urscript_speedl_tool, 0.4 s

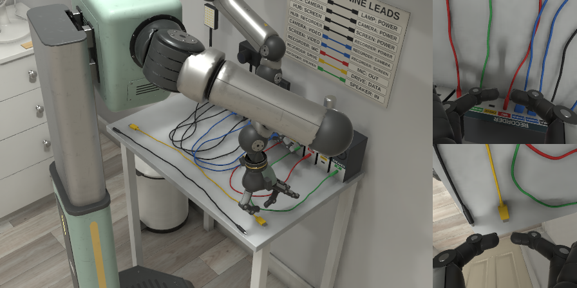R 152 1095 1134, 16 98 -8, 86 -10 50, 14, tips 0 -17 129, 23 102 129, 0 15 130, -23 101 131. L 197 1076 1433, 10 99 -2, -73 9 67, 14, tips 0 17 129, 23 -103 129, 0 -15 130, -23 -102 129. Base. Camera 1156, 1 61 79, 100 -2 0

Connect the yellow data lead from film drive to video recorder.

speedl(in_tool([0.001, 0.000, 0.000, 0.00, 0.00, 0.00]), a=5) # right
rq_move(225) # right
set_thumb([0.000, 0.000, 0.000]) # right
set_index([0.000, 0.000, 0.000]) # right
set_middle([0.000, 0.000, 0.000]) # right
set_ring([0.000, 0.000, 0.000]) # right
speedl(in_tool([0.087, 0.246, -0.047, -0.08, -0.14, -0.89]), a=5) # left
rq_move(226) # left
set_thumb([0.000, 0.000, 0.000]) # left
set_index([0.000, 0.000, 0.000]) # left
set_middle([0.000, 0.000, 0.000]) # left
set_ring([0.000, 0.000, 0.000]) # left
set_base([0.000, 0.000, 0.000])
